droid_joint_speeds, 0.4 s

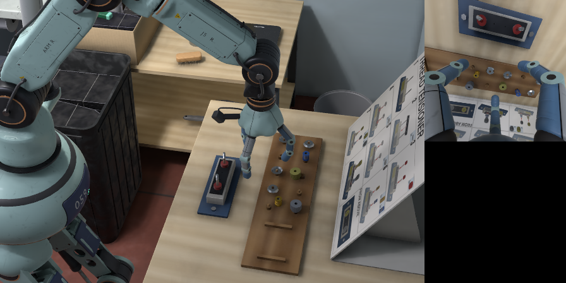R joints -6 26 95 -1 52 -66, 510 51 104, 0 -1 -100, 30 95 -1, 95, tips 0 -60 147, 46 27 147, -46 27 147. Torso joints 292. Base. Camera 718 -1069 1182, -20 71 -67, 97 24 -4

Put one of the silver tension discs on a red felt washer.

[0.04, 0.13, -0.20, 0.01, 0.07, -0.04, 0.57, 0.000, 0.027, 0.000, -0.032, -0.018, -0.032, 0.032, -0.018, -0.032, 0.000, 0.000, 0.000, 0.000]
